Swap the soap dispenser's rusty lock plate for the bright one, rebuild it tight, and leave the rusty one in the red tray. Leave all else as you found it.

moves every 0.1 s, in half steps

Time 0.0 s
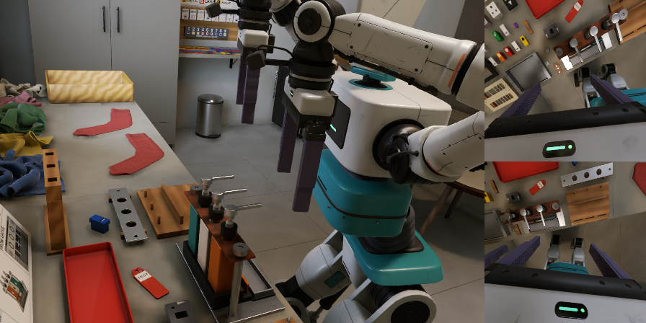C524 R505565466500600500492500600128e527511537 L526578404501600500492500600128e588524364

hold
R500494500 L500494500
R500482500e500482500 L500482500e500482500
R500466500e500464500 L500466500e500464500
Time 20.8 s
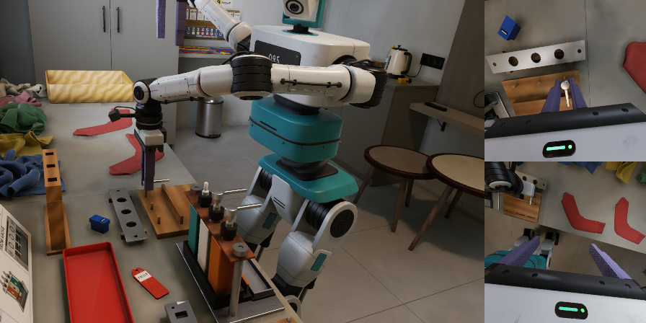C524 R448546567500600500446500584128e457511634 L446635501500600500458500591022e507544463

hold
hold
hold
L500500498
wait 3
L498502498
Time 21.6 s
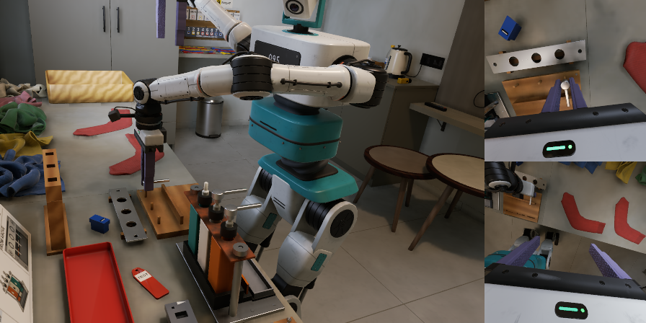C524 R448546567500600500446500584128e457511634 L446635500500600500458500591022e507544462

L497504496
L497506496
L498508498
L498510500
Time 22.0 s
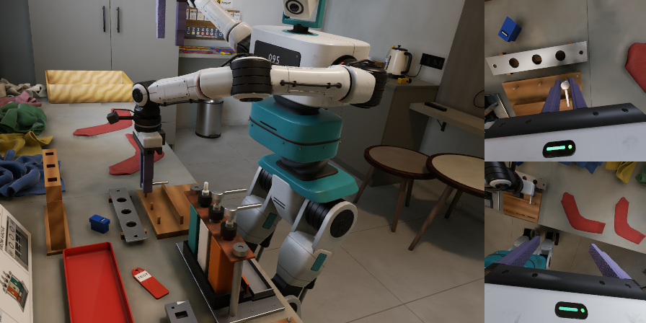C524 R448546567500600500446500584128e457511634 L446637500500600500458500591022e507545462

L498510500
L500510500
L500510500
L500508500
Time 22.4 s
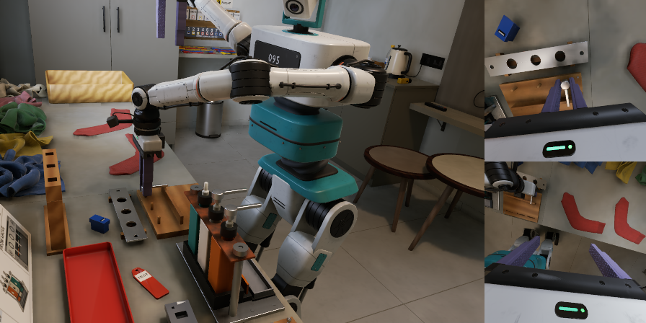C524 R448546567500600500446500584128e457511634 L445639499500600500458500591022e506547463

hold
hold
L502500500500500500522
hold
hold
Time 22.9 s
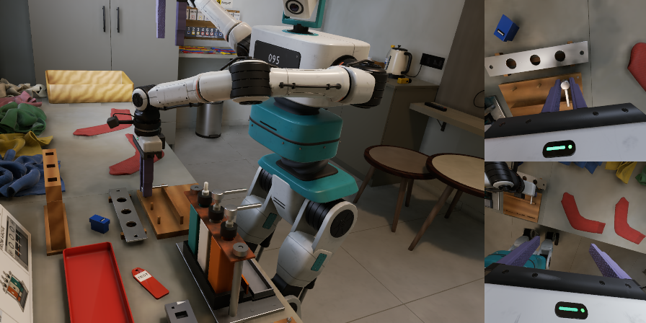C524 R448546567500600500446500584128e457511634 L446639500500600500458500591022e507547463

hold
hold
hold
L498498500
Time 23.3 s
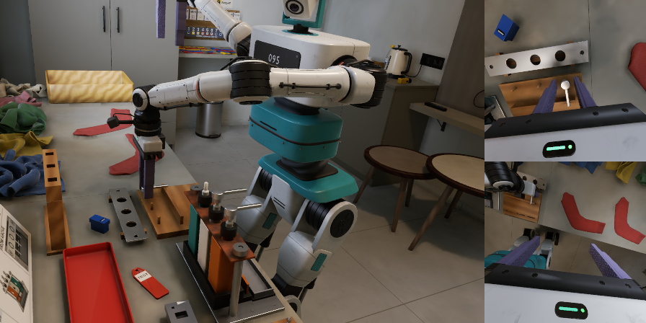C524 R448546567500600500446500584128e457511634 L446639499500600500458500591044e507547463

L500480500
L502454498e505470493
L513430480e518448474
L530414456
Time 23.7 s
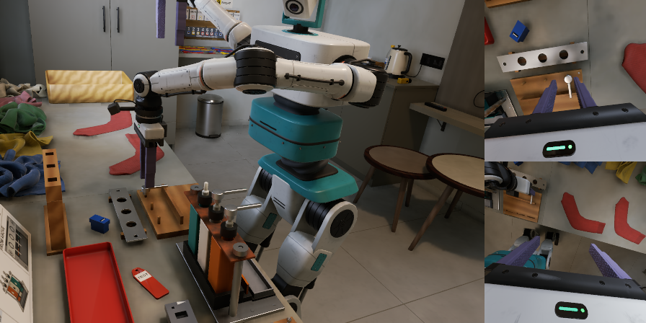C524 R448546567500600500446500584128e457511634 L448628496499600500458500591044e508541460

L545408435
L553410422
L558410417
L558410417
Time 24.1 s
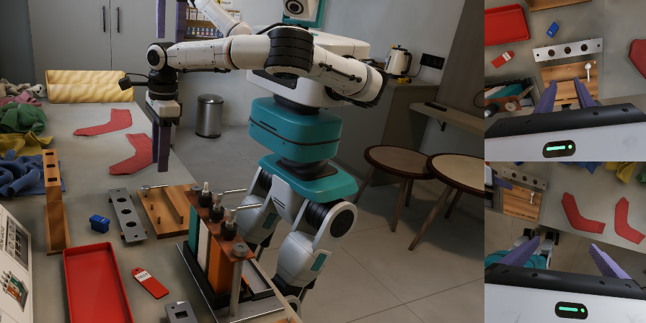C524 R448546567500600500446500584128e457511634 L459607479499600500458500591044e522528444

L558412417e575454450
L558414415e579458456
L563424410e583472457
L568442402e587486455
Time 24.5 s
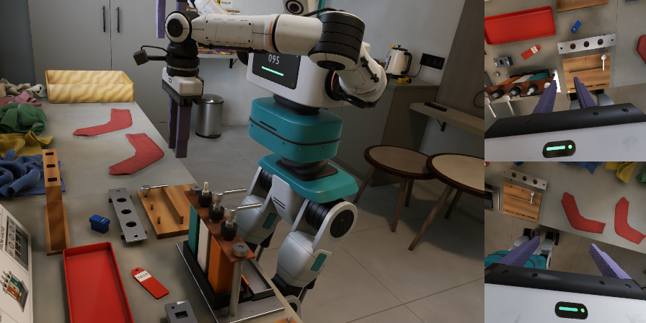C524 R448546567500600500446500584128e457511634 L472589460499600500458499591044e540519433

L571466395e588500457
L574486389e590512460
L575496389e589518466
L575502391
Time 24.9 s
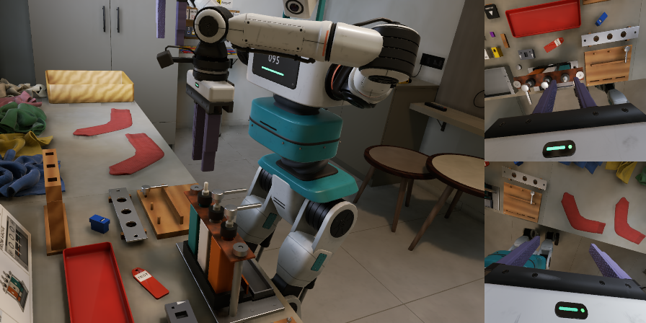C524 R448546567500600500446500584128e457511634 L489586435499600501458499591044e561521424

L558526415
L535552446
L518558474
L505544493
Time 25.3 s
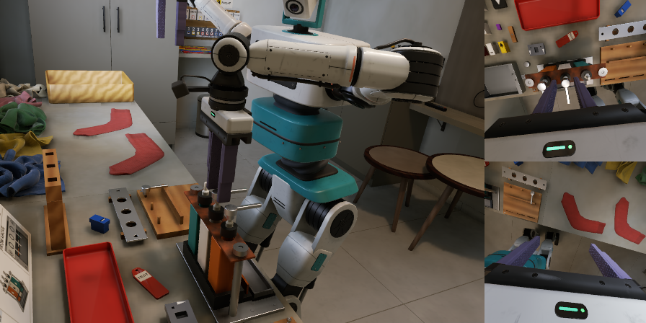C524 R448546567500600500446500584128e457511634 L496596425500600501458499591044e571528420

L500524500
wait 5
L500500502
hold
hold
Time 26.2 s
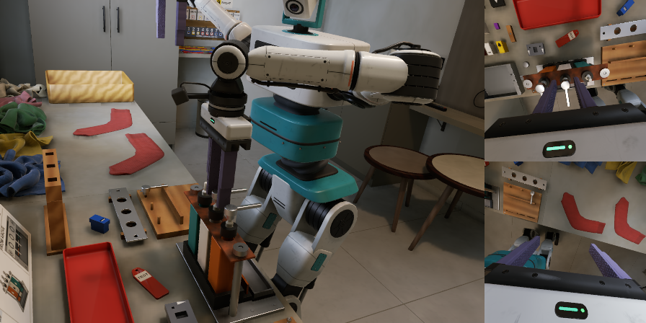C524 R448546567500600500446500584128e457511634 L496598425500600500458500591044e571529419

L500500500500500500460
L500500500500500500460
L500500500500500500460
hold
L500500500500500500471
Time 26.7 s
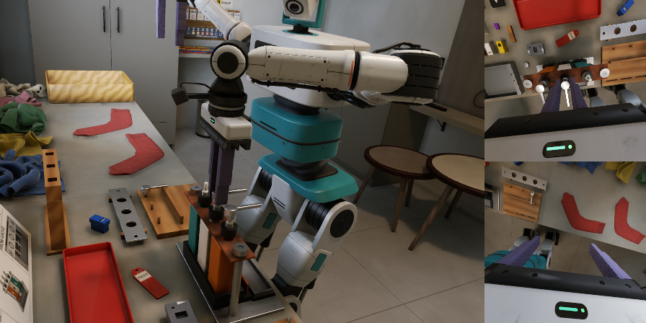C524 R448546567500600500446500584128e457511634 L496598425500600500458500591022e571529419

hold
L500498500
L500486500
L498470502
L488444515e489472509
L475426533e474460515
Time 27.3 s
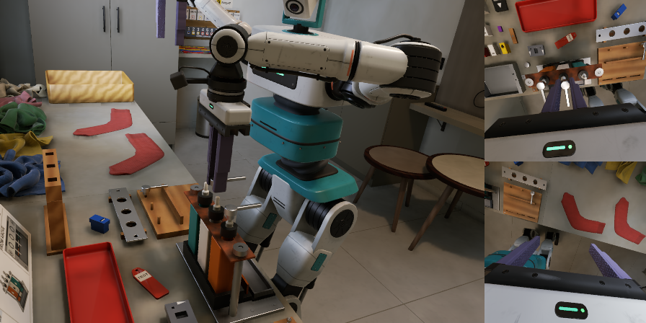C524 R448545567500600500446500584128e457511634 L494592426499600500458499591022e570526420

L455456565e447466519
L431488592e420474526
L421502604e407480532
L419506608e404486540
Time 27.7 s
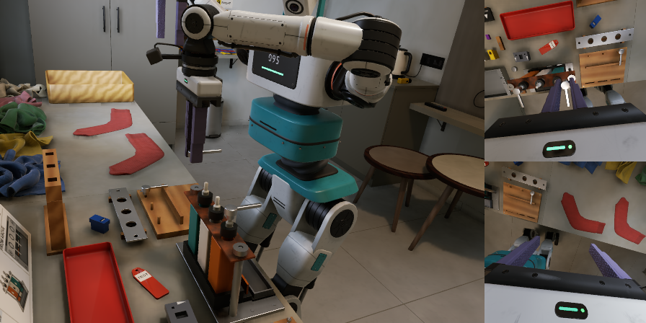C524 R448546567500600500446500584128e457511634 L479586448501600499458501591022e554519426

L424528603e408498542
L429554595e414512541
L438580583e422528536
L446598571e429540535
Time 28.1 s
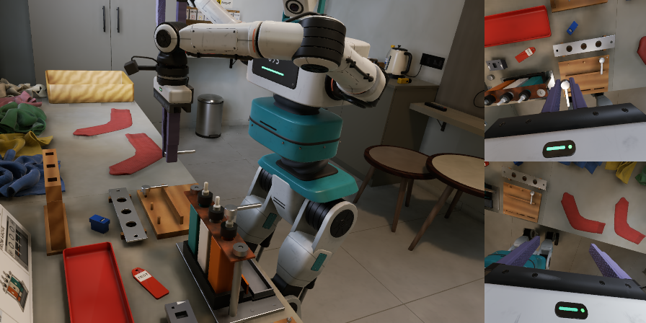C524 R448546567500600500446500584128e457511634 L464600468501600500458501591022e534522436

L449606566
L451606562
L456606555
L466604542
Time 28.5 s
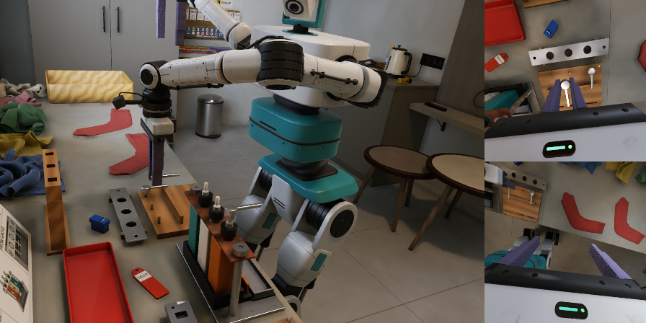C524 R448546567500600500446500584128e457511634 L454623482501600500458501591022e519534446

L481588524
L493566507
L498538498
hold
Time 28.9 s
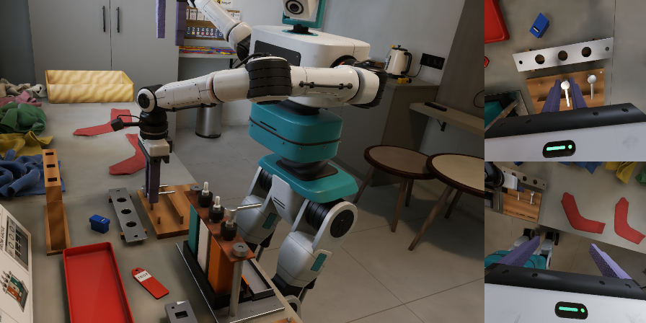C524 R448546567500600500446500584128e457511634 L453635484500600500458500591022e514542449

hold
hold
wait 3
L500500498
hold
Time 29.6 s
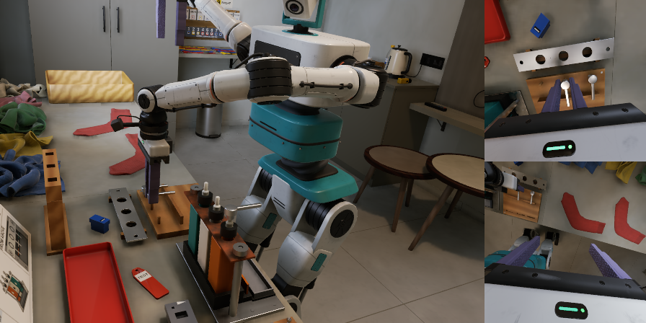C524 R448546567500600500446500584128e457511634 L453635483500600500458500591022e515542449

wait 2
L500502500
L500504502
L502506502
L502508500
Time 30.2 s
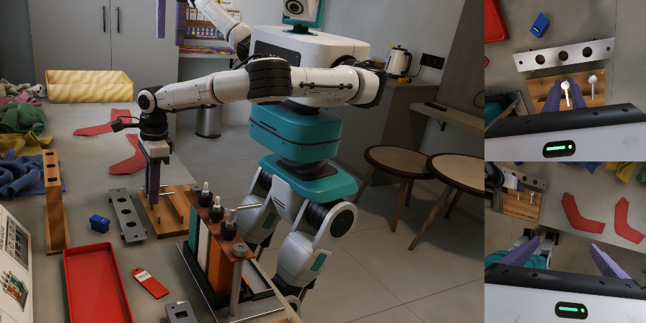C524 R448546567500600500446500584128e457511634 L453636484500600500458500591022e515543449

L500510500
L500510500
L500510500
L500510500
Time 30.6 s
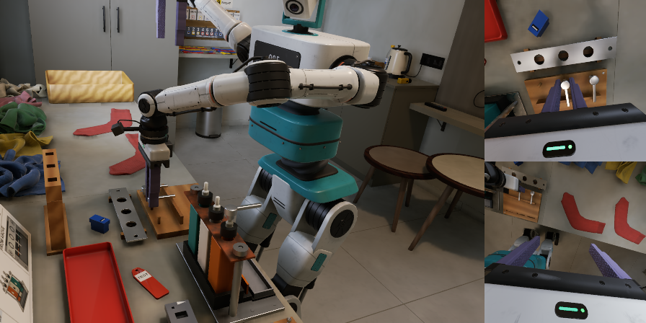C524 R448546567500600500446500584128e457511634 L453638484500600500458500591022e514544449

L500508500
Le497494504
hold
hold
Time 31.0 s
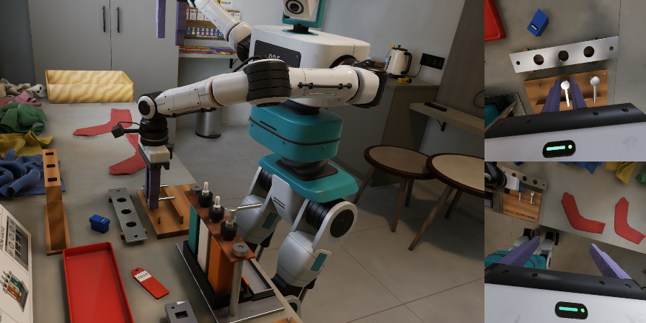C524 R448546567500600500446500584128e457511634 L453639484500600500458500591022e514544450

L500500500500500500522
hold
hold
hold
hold
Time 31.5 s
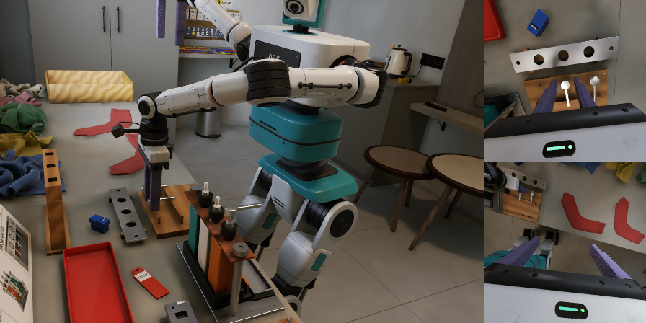C524 R448546567500600500446500584128e457511634 L453639484500600500458500591044e514544450

hold
hold
L500482500
L500458498
L508432487
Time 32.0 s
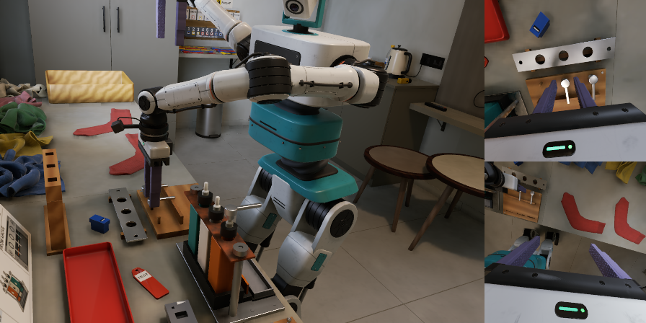C524 R448546567500600500446500584128e457511634 L453635483500600500458500591044e515541449

L518414474
L530404458
L537400447
L542398441
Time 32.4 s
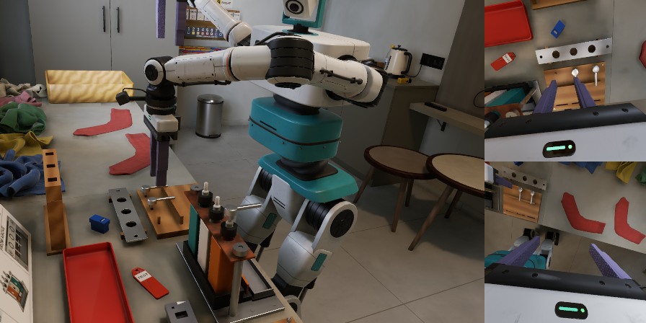C524 R448546567500600500446500584128e457511634 L459614475499600500458500591044e524530441

L542400441e561448468
L543404437
L547410434
L555430421
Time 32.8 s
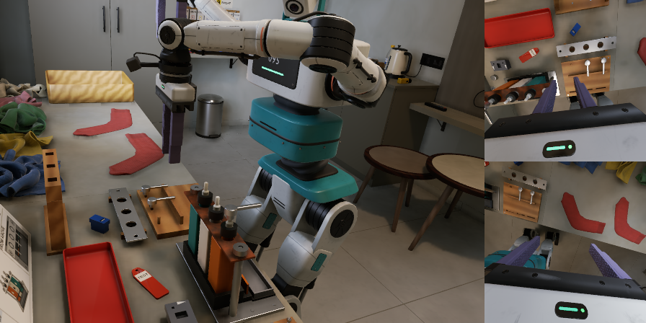C524 R448546567500600500446500584128e457511634 L467595463499600500458500591044e539520433

L563456408
L568480400e582504463
L570494398e581506469
L570500398
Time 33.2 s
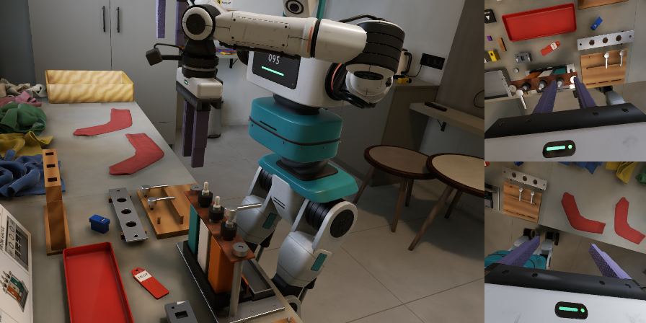C524 R448546567500600500446500584128e457511634 L483586439499600500458499591044e557521425

L570502398
L570504398
L568506400
L550528428e545518492
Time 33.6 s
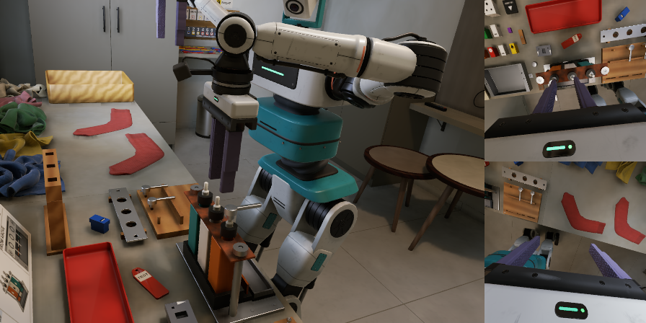C524 R448546567500600500446500584128e457511634 L498587416499600501458499591044e574526420

L527554461
L510554483
L503540494
L500520502
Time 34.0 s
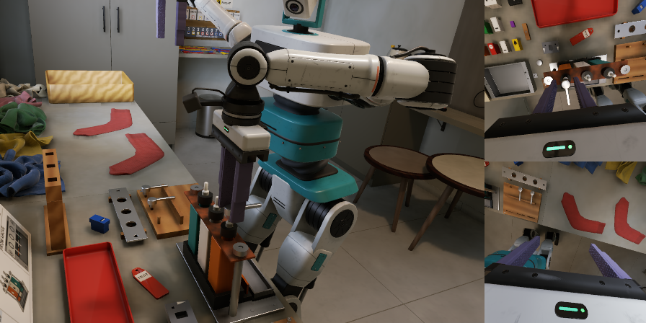C524 R448546567500600500446500584128e457511634 L502597411500600500458500591044e577530419

L500506502
hold
hold
L498500500500500500460
L498500500500500500460
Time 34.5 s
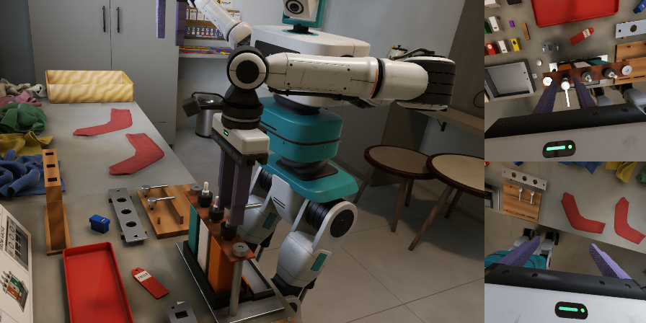C524 R448546567500600500446500584128e457511634 L502598411500600500458500591044e577530419

L500500500500500500460
hold
L500500500500500500473
hold
L500494500
L500480500
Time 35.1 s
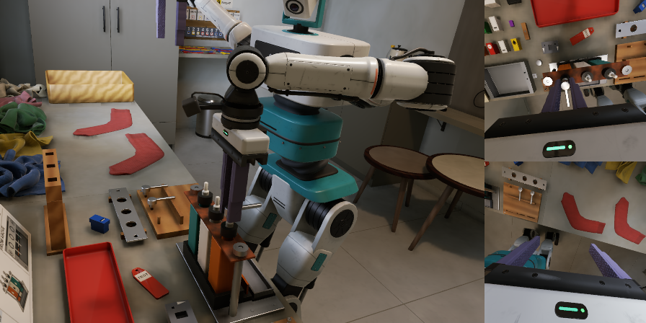C524 R448546567500600500446500584128e457511634 L502598411500600500458500591022e577530419

L496460503
L488432517
L473430539
L448470570e450472511
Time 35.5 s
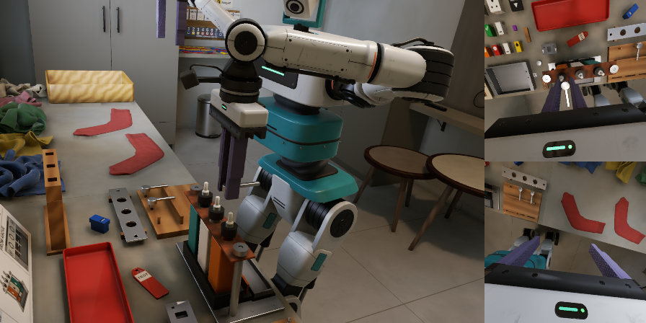C524 R448545567500600500446500584128e457511634 L499587415499600500458500591022e574526420

L429496591e429472517
L424502601e420476522
L424500603e420480526
L426500603e417482531
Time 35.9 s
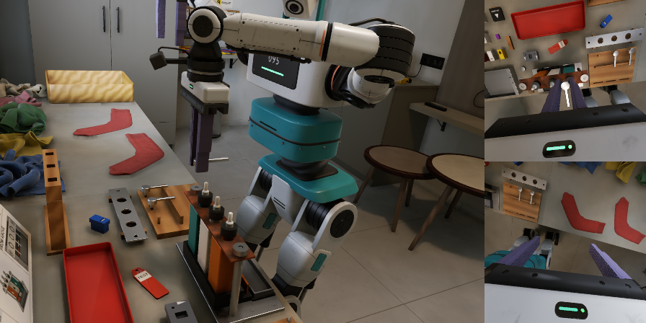C524 R448546567500600500446500584128e457511634 L483586437501600499458501591022e557521425

L424510599e417490535
L429530593e418502537
L438556583e427516533
L454586558e443532521
